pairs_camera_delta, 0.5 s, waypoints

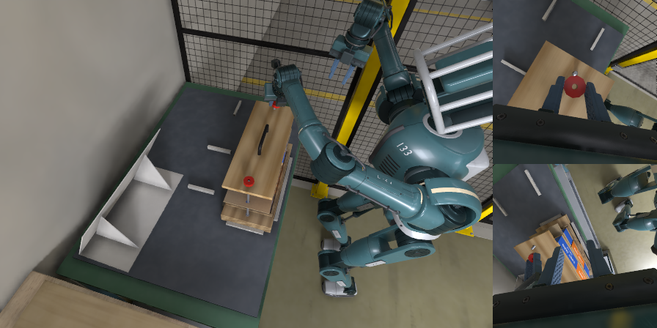R 302 -286 926, -12 56 82, 87 46 -19, 36. L 110 -224 1026, -4 15 99, 100 -1 4, 32. Base. Camera 985, 1 -61 -79

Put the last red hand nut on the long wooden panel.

L: position x=+0 y=-7 z=+11 rotation rx=-0.1 ry=+0.0 rz=-0.1 grip=-32 | base forward=+0 left=+0 turn_left=+0.0
